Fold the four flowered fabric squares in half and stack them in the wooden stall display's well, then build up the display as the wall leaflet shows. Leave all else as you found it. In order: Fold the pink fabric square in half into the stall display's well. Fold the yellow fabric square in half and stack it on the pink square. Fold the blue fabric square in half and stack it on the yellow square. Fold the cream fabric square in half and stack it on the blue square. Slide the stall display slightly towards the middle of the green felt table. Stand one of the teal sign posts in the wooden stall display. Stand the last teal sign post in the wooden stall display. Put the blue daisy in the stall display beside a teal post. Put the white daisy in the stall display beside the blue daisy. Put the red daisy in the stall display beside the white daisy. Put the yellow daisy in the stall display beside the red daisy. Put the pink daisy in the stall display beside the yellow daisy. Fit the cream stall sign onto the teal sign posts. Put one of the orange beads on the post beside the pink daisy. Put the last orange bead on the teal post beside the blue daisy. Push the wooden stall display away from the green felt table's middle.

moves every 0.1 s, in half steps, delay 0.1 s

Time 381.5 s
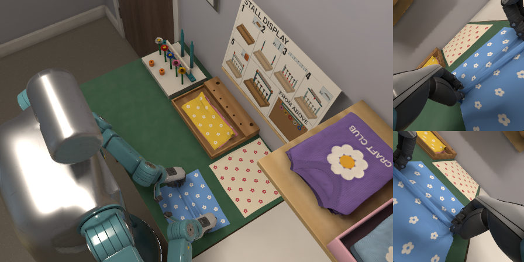C559 R511844352499600499585501553000t517537624i521549625m505545625e484784266 L485844394499600499415499447000t515455622i523445625m505447624e412805434

R500474500 L502474500
R500470500 L502472500
R502470502 L502468500
R504470501 L504468501
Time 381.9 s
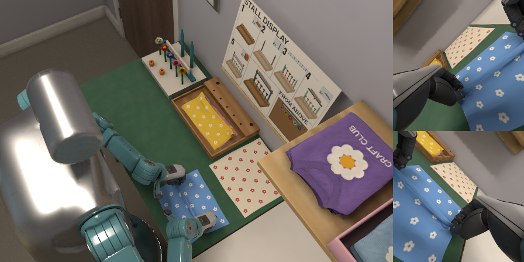C559 R511839352499600499585501553000t517537624i521549625m505545625e485783266 L485839394500600500415500447000t515455622i523445625m505447624e414804433

R505468503 L507468503
R505468503 L507468503
R505470505 L505470503
R507472505 L507470503
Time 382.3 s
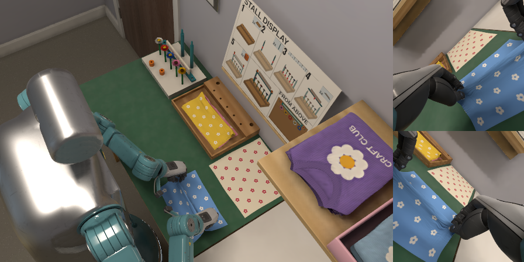C559 R512832352499600499585501553000t517537624i521549625m505545625e487781266 L486832395500600500415500447000t515455622i523445625m505447624e416804433

R507470505 L507472505e519490505
R508472509 L508472509
R508472513 L506472513
R507472517 L509472515
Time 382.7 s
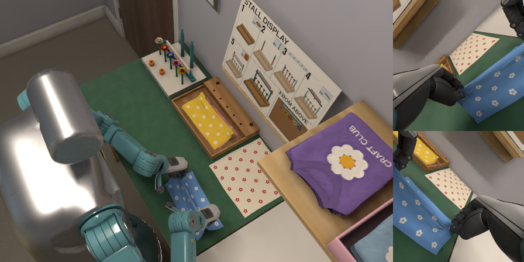C559 R513826354499600499585501553000t517537624i521549625m505545625e490780267 L488826396500600500415500447000t515455622i523445625m505447624e419802434

R507474519 L509472517
R507476519 L507476519
R508478521 L508478521
R508480523 L508480523
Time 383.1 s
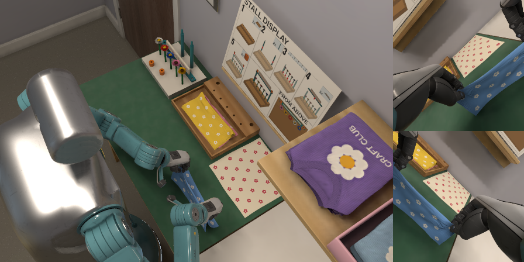C559 R515821357499600499585501553000t517537624i521549625m505545625e492782272 L489820400500600500415500447000t515455622i523445625m505447624e422800436

R508484523 L508482523
R506486523 L506486523
R506488521 L506488523
R505490519 L506490521
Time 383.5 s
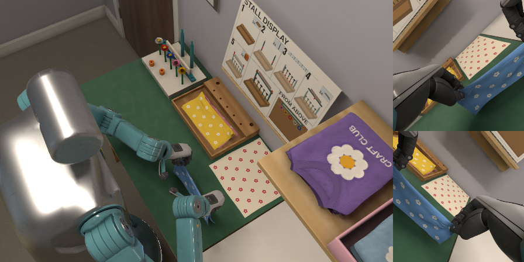C559 R516817362499600499585501553000t517537624i521549625m505545625e495785278 L491817404499600500415500447000t515455622i523445625m505447624e423799438

R503492518 L503492518
R503494516 L503496516
R502496514 L502496514
R502498510 L502498510
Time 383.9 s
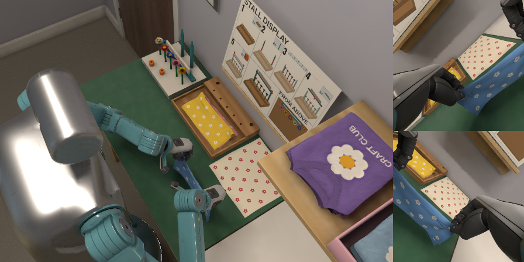C559 R517815366499600499585501553000t517537624i521549625m505545625e496786282 L492815408500600500415500447000t515455622i523445625m505447624e423798440

R501500508 L501498506
R501500504
L500500502
hold
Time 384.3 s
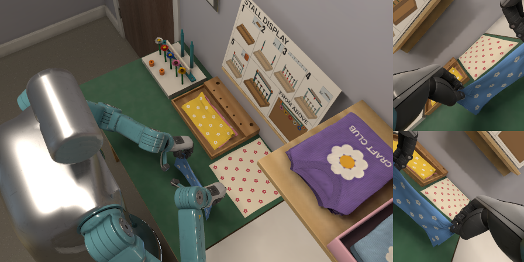C559 R518815368499600499585501553000t517537624i521549625m505545625e497787285 L492814410499600500415500447000t515455622i523445625m505447624e422798441

L500500500
hold
hold
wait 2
R501500504 L501500504
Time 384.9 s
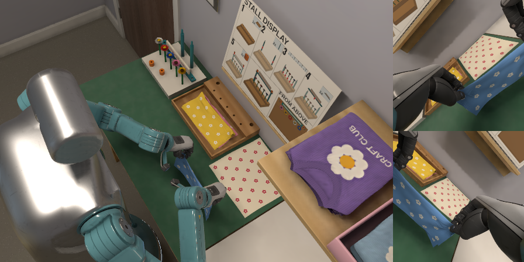C559 R518815368499600499585501553000t517537624i521549625m505545625e497787284 L492814410499600500415500447000t515455622i523445625m505447624e422798441

R500498510 L500500510
R499498516 L499498516
R500498520500500498500 L500498520
R499500527 L499500527
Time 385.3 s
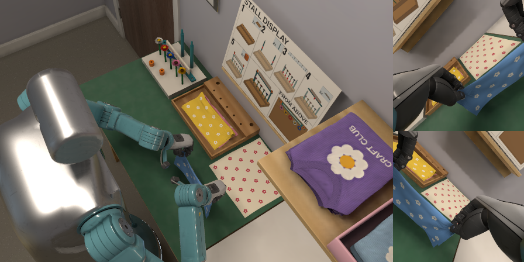C559 R518814370499600499585501553000t517537624i521549625m505545625e497788287 L492814412499600500415500447000t515455622i523445625m505447624e422798443

R498498533 L497500531
R497498539502502500500 L496498537e487492529
R495498541 L497498541
R496498545 L496498545500502500500
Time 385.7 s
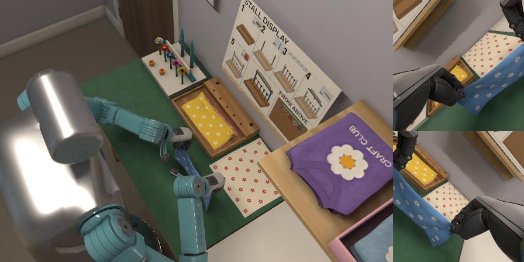C559 R517814377500600500585500552000t517537624i521549625m505545625e498790294 L491814419499600500415500447000t515455622i523445625m505447624e419797447

R494498548e509506549 L496498547
R494498548 L494500548
R492498548 L494500546
R492500548 L492498546
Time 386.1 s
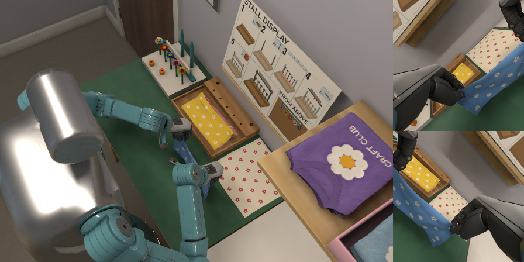C559 R516814387500600500586500552000t517537624i521549625m505545625e499792305 L490814429499600500415500448000t515455622i523445625m505447624e415796453

R492500548502500498500 L492498546
R490500546 L490500548
R488500547 L488502547
R486500547 L488500547
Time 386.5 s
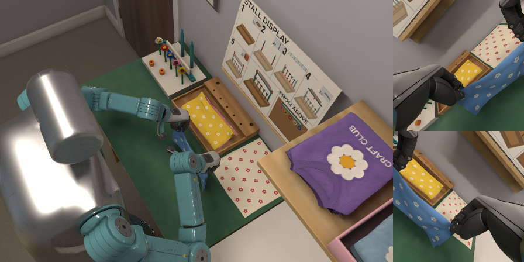C559 R514814397501600500586499552000t517537624i521549625m505545625e499793315 L489814439499600500415500448000t515455622i523445625m505447624e410794459

R486500547 L488500547
R486500547 L486500547e469486530
R486502547 L486502547e469484530
R486502547 L486502547
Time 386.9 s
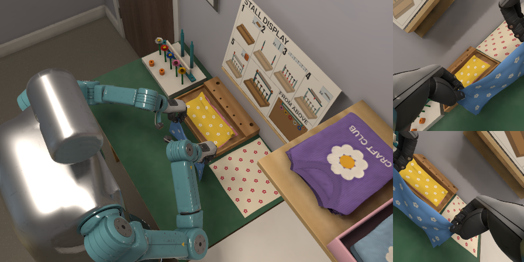C559 R511814407501600500586499552000t517537624i521549625m505545625e497793325 L486814449499600500414500448000t515455622i523445625m505447624e404792464

R488502547 L486502547
R490500546 L488502547
R490502546 L490502548
R490504548e495486541 L493502550
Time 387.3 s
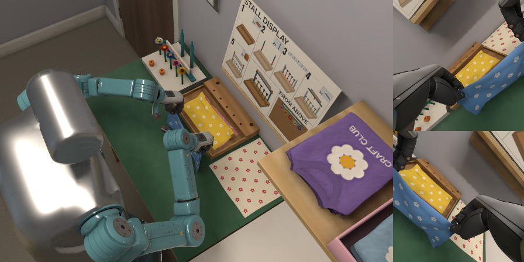C559 R509814417501600500586499552000t517537624i521549625m505545625e495792335 L483814459499600500414499448000t515455622i523445625m505447624e397789469

R493504552 L493504552
R499506551 L497506551
R503508548 L503508548
R515506540 L515508540
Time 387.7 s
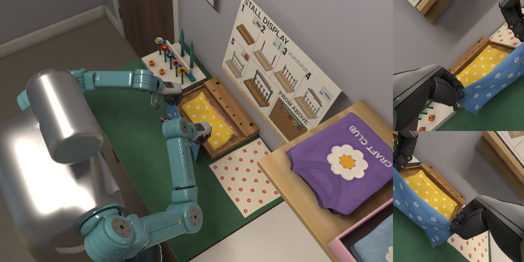C559 R508815427501600500586499552000t517537624i521549625m505545625e493789344 L482815468499600500414499448000t515455622i523445625m505447624e393786473

R526506532 L526508532502500500500
R535506526e515476518 L535506526
R541508525e525468516 L541506525
R543506525e527462515 L543506527
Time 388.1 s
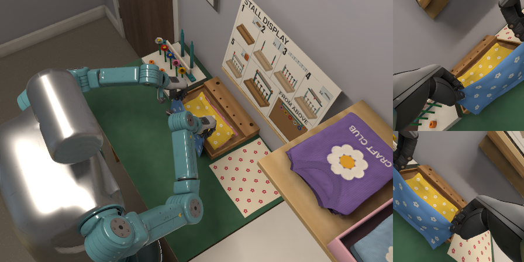C559 R513817435501600500586499552000t517537624i521549625m505545625e494786349 L488817476499600501414500448000t515455622i523445625m505447624e396785473

R541508525e523462516 L541508525
R541508525e519464517 L539510524
R541510523e515466518 L541512523502500498500
R538514522504500497500e511470516 L539514524501500496500
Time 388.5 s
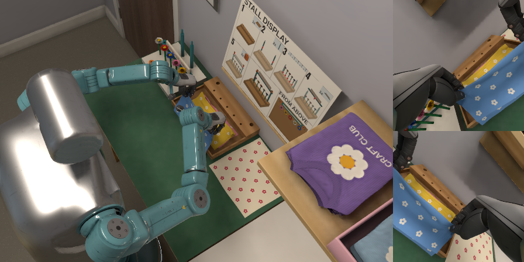C559 R522819440501600500586499552000t517537624i521549625m505545625e499778353 L497819482499600501414500448000t515455622i523445625m505447624e403784472

R536516522503500495500e507472517 L536516522503500493500
R532518521503500493500e505476517 L532518521505500493500
R529518517505500495500e503480516 L527520517503500493500
R525518514505500495500e500482512 L523518514503500495500
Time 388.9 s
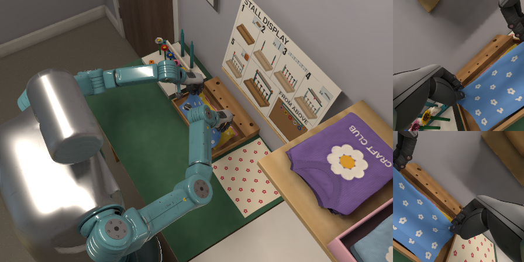C559 R529822444503600501586496551000t517537624i521549625m505545625e500771357 L503822486502600502414503448000t515455622i523445625m505447624e409784471

R518518511503500495500e499484514 L520518511503500495500
R516518509e497488515 L516518509503500495500
R514518508502500498500e496492511 L514518508
R512514508e494494509 L511514506502500498500
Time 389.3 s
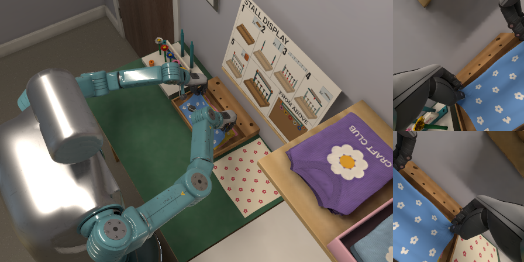C559 R534826447506600504586493551000t517537624i521549625m505545625e500768360 L508826489506600504415507448000t515455622i523445625m505447624e412785469

R507514505502500498500e494496509 L509514506502500498500
R507510503502500498500 L507510505502500498500
R505506503 L505508503
R502504502
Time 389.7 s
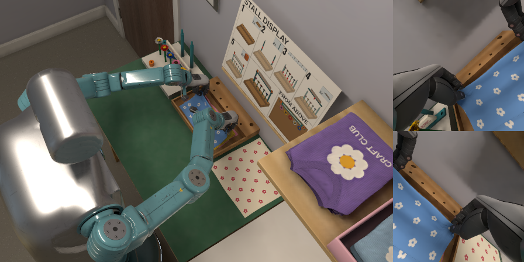C559 R536829448508600505585491551000t517537624i521549625m505545625e499767362 L510829490507600505415509449000t515455622i523445625m505447624e413785468

hold
hold
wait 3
R498498498 L498498498
R496494499 L495494497
